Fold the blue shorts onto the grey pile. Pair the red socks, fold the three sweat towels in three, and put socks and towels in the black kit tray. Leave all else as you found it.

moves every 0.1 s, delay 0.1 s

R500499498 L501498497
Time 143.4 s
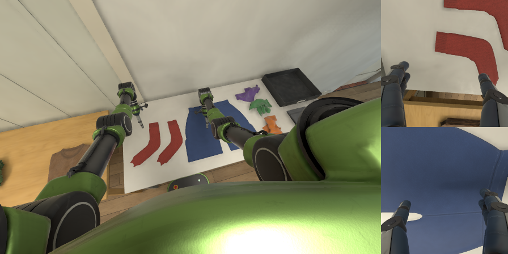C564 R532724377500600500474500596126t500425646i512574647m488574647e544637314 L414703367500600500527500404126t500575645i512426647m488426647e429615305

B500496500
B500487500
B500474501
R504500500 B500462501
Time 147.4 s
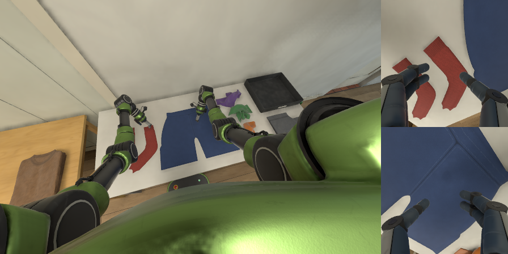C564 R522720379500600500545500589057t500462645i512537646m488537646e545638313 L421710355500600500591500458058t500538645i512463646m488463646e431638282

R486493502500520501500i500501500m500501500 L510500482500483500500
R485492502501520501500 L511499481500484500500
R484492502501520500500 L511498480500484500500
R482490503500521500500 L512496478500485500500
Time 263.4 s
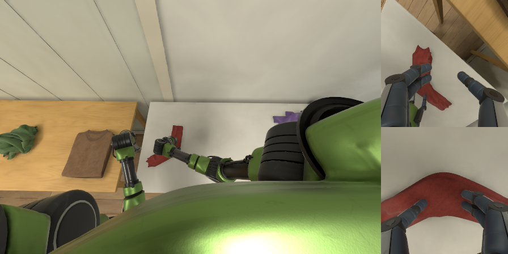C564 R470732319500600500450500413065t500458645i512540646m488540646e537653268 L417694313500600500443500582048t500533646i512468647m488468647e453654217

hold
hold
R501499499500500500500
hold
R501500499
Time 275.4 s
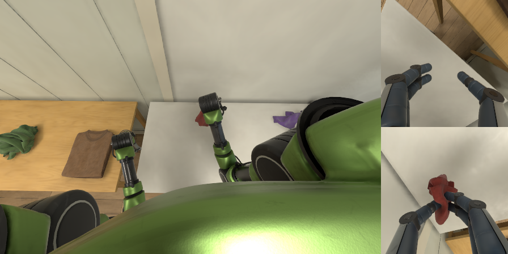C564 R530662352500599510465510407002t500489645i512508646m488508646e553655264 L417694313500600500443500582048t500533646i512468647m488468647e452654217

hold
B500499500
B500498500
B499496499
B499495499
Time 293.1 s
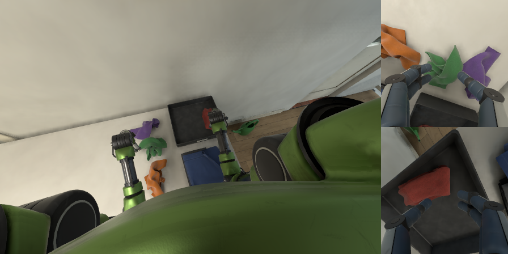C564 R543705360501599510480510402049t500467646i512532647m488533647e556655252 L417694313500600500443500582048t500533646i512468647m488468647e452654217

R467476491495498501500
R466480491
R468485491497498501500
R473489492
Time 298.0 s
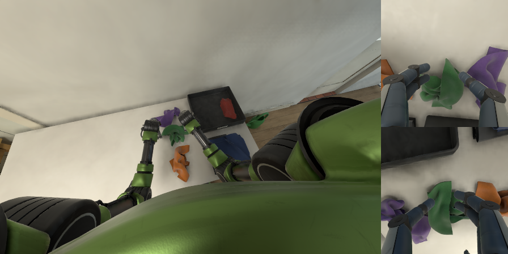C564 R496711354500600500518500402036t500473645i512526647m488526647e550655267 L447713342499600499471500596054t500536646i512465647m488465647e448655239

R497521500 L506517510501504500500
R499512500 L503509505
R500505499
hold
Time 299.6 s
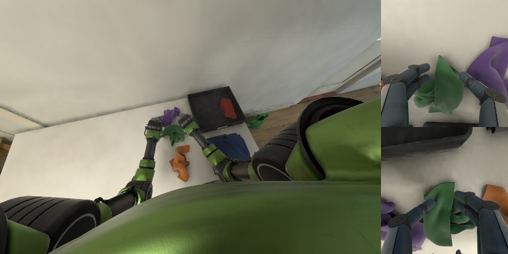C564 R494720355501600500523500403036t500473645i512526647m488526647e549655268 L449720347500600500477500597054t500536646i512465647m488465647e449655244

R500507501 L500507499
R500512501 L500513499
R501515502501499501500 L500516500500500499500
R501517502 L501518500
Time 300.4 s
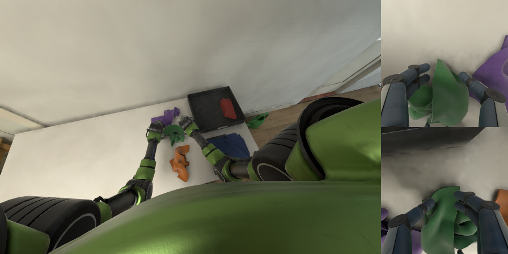C564 R494730356500600500524500403036t500473645i512526647m488526647e547655270 L449730347500600500477500597054t500536646i512465647m488465647e449654246

R500510501 L500510499
hold
hold
L500500499
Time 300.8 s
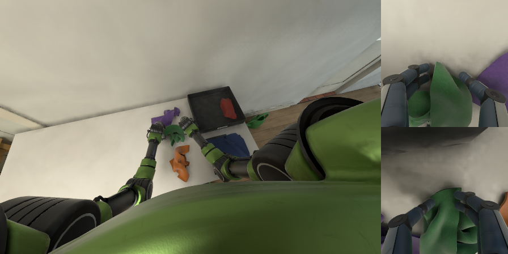C564 R494733357500600500523500403036t500473645i512526647m488526647e547654271 L449734347501600500477500597054t500536646i512465647m488465647e449654247

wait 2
R500500499
R500501499 L500500499
R500502499 L500501499
R501503499 L500502499
R501503499 L500502499
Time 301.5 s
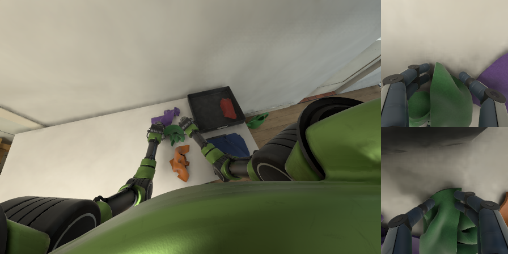C564 R494734357500600500523500403036t500473645i512526647m488526647e546654271 L449734347500600500477500597054t500536646i512465647m488465647e449654247

Rt500500501 L501502499
L501502500
R501502499 L501502500
L500502500
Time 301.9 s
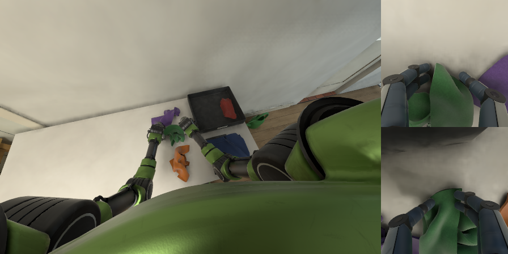C564 R494734357500600500524501403036t500473646i512526647m488526647e546654272 L449735347501600500477500597054t500536646i512465647m488465647e449654247

hold
Rt500499500 L500502499t500501500
Rm500500499
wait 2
Rt500504500i500495500m500496500 Lt500496500i500504500m500504500
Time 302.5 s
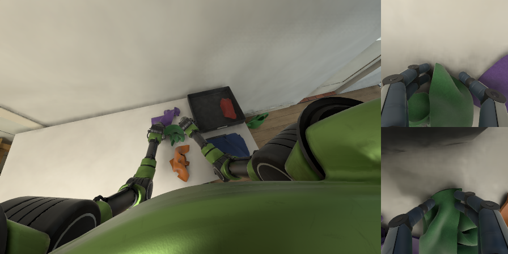C564 R494734357500600501524501403036t500473645i512526647m488526646e546654272 L449735347500600500477500597054t500536645i512464647m488465647e449654248

Rt500505500 Lt500495500i500505500m500505500
Ri500495500 L500501499
Rt500505500i500495500m500496501 Lt500495500i500505500m500505500
Rt500505500i500495500m500496500 Lt500495500i500505500m500505500
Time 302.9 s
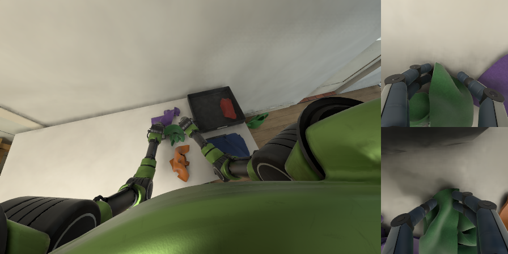C564 R494734357500600501524501403027t500477645i512521647m488522646e546654272 L449735347500600500477500597047t500532646i512468647m488468647e449654248

Ri500495500m500496500 Lt500495500i500505500m500505500
Rt500504500i500495500m500495500 Lt500495500i500505500m500505500
Rt500504500i500495500m500495500 L500502498t500495500i500505500m500505500
Rt500504500i500494500m500495500 Lt500495500i500505500m500505500
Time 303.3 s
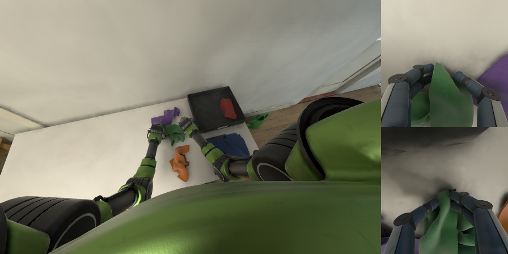C564 R494734357500600501523501403018t500482645i512516647m488518647e546654272 L449735347500600500477500597037t500528646i512473647m488474647e449654248

Rt500504500i500494500m500495500 Lt500495500i500505500m500505500
Rt500502500i500494499m500495500 Lt500495500i500505500m500505500
Rt500499500i500493499m500495500 Lt500495500i500505500m500505500
Ri500492499m500495500 Lt500495500i500505500m500505500
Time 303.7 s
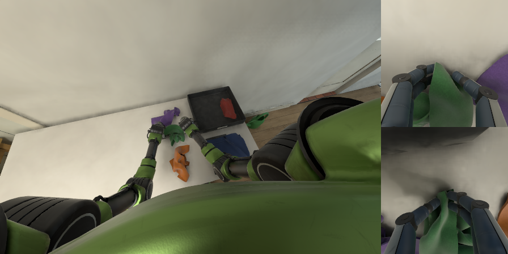C564 R494734357500600501523501403013t500483646i512513648m488512647e546654272 L449735348500600500477500597027t500523646i512479647m488479647e449654248

Rm500495500 Lt500495500i500505500m500505500
Ri500498499m500494500 Lt500495500i500505500m500505500
Rm500494499 Lt500495500i500505500m500505500
Rm500494499 Lt500495500i500505500m500505500
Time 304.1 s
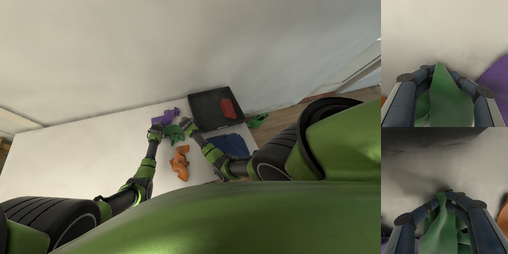C564 R494734357500600501523501403011t500481645i512512648m488507647e546654272 L449735348500600500477500597016t500518646i512485647m488485647e449654248

R500501499m500494499 Lt500495500i500505500m500505500
Rt500504499i500494498m500497499 Lt500495500i500505500m500505500
R500502499t500513495i500487495m500491495 Lt500495500i500505500m500505500
Rt500521491i500482492m500485492 Lt500495500i500505500m500506500
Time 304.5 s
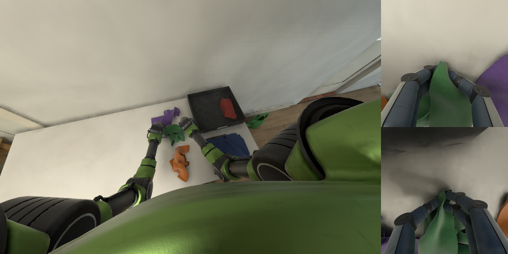C564 R494734357500600500523501403007t500483645i512509647m488503647e546654272 L449735348500600500477500597005t500513646i512490647m488490647e449654248

Rt500522490i500483492m500483491 Lt500495500i500505500m500506500
Rm500483491 Lt500495500i500505500m500506500
L500502498t500494500i500506500m500506500
L500502498t500497499i500504499m500504499
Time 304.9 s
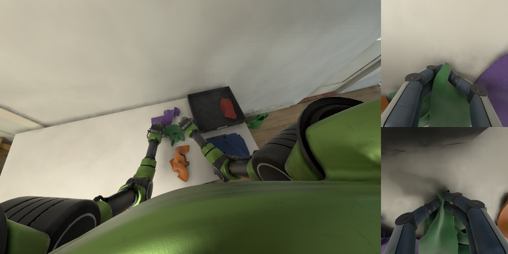C564 R494734357500600500524501403002t500485644i512504645m488504646e546654272 L449735348500600500477500597000t500510646i512494648m488494648e449654248

R500502499 Lt500488495i500510496m500510496
Lt500479489i500517491m500517491
L500502498t500473485i500521489m500522489
R501502498
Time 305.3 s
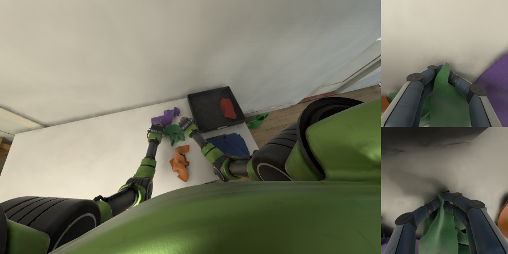C564 R494734357500600500524500403002t500485644i512504645m488504646e546654272 L449735347500600500477500597000t500508646i512496647m488496647e449654248

Lt500476486m500520489
hold
L500502499
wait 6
R501493499 L500492499500499500500
R501483499 L499480498500498500500
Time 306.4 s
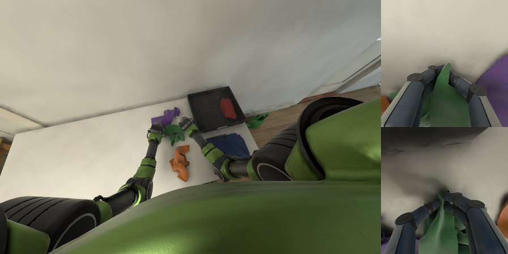C564 R494734357500600501524501403002t500485644i512504645m488504646e546654272 L449735347501600500477500597000t500507645i512497647m488497647e449654248

R502470499 L498467499500498501500
R503461498 L497458498500497501500
R503456498499501500500 L497454497500497501500
R503455499 L497453497500497500500
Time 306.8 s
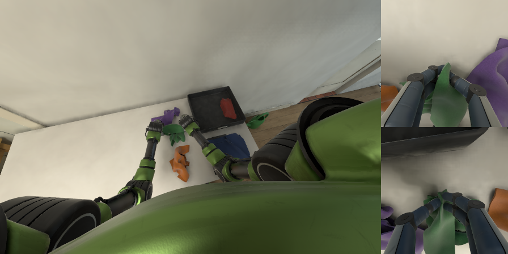C564 R495724357500600500523500403002t500485644i512504645m488504646e548655269 L448724347500600500474500597000t500507645i512497647m488497647e449654244

R503454500 L497454497500497500500
R503454501500501500500 L496454497
R503454500500502500500 L496454496500498500500
R504454500 L496454495499498500500
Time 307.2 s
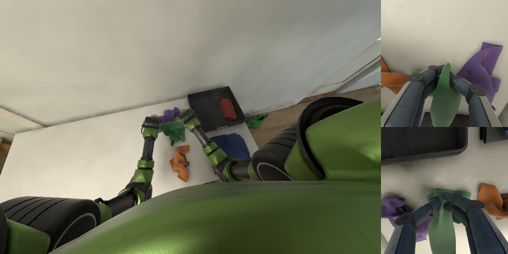C564 R496708357499600500522500403002t500485644i512504645m488504646e549655268 L447708346500600500471500596000t500507645i512497647m488497647e449655242

R504453499500502499500 L497453494499497500500
R503453499500502499500 L497453495
R503453499 L498453495500498500500
R503454499 L498454495
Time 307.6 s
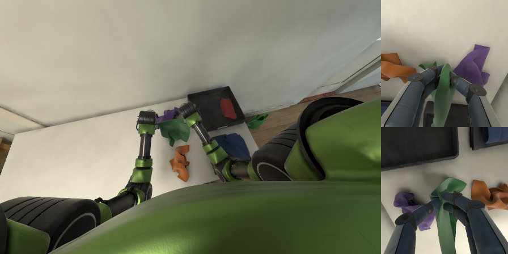C564 R497692357500600500520500402002t500485644i512504645m488504646e548655269 L445691344500600500469500595000t500507645i512497647m488497647e448655243

R503454499499501500500 L499454494500498500500
R503454498 L499454494
R502453497 L500453494500498500500
R503454495500501500500 L500454493
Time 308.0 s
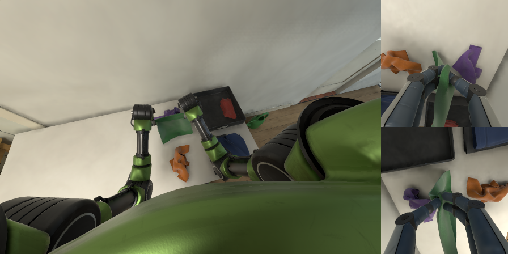C564 R498675357500600500519500402002t500485644i512504645m488504646e546654273 L445675343500600501467499594000t500507645i512497647m488497647e449654246

R503457495 L500457493499499500500
R503463495 L500462494499499500500
R502470497 L501470495
R501478497 L501478496
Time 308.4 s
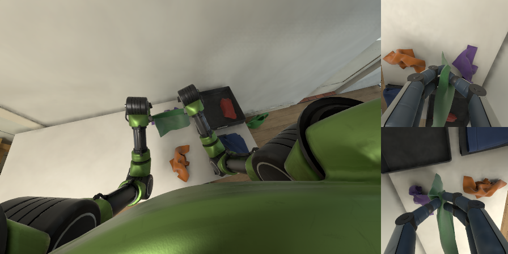C564 R499661355499600500518500402002t500485644i512504645m488504646e543653278 L445661341500600500465500594000t500506645i512497647m488497647e449653252

R501487498 L500488497
hold
hold
L500499499
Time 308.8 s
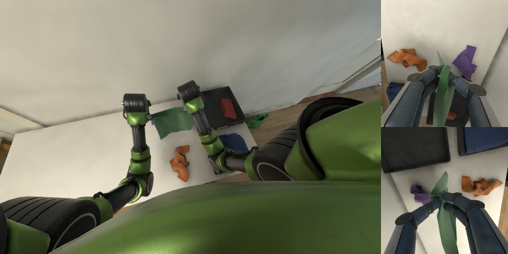C564 R499656355500600500518500402002t500485644i512504645m488504646e541652280 L445656340500600500465500594000t500506645i512497647m488497647e449652254

hold
hold
hold
hold
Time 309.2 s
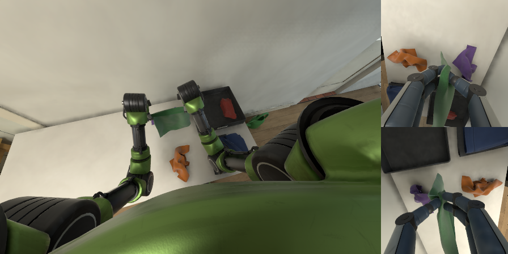C564 R499656355500600500518500402002t500485644i512504645m488504646e541652280 L445656340500600500465500594000t500506645i512497647m488497647e449652255

hold
hold
hold
hold
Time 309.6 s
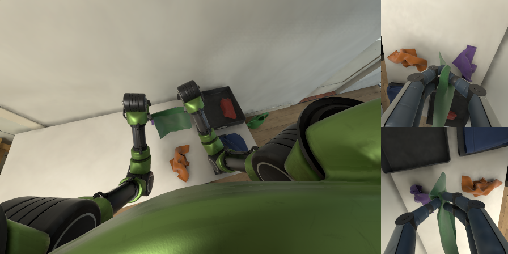C564 R499656355500600500518500402002t500485644i512504645m488504646e541652280 L445656340500600500465500594000t500506645i512497647m488497647e449652255

hold
hold
hold
hold
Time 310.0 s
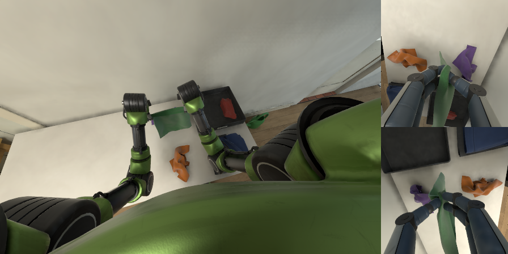C564 R499656355500600500518500402002t500485644i512504645m488504646e541652280 L445656340500600500465500594000t500506645i512497647m488497647e449652255

hold
hold
hold
hold
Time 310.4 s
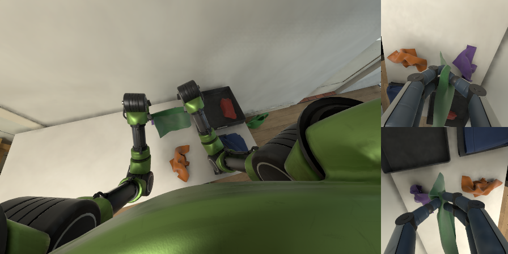C564 R499656355500600500518500402002t500485644i512504645m488504646e541652280 L445656340500600500465500594000t500506645i512497647m488497647e449652255

hold
hold
hold
hold
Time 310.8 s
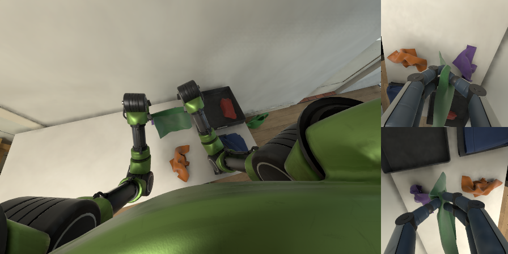C564 R499656355500600500518500402002t500485644i512504645m488504646e541652280 L445656340500600500465500594000t500506645i512497647m488497647e449652255

hold
hold
hold
hold
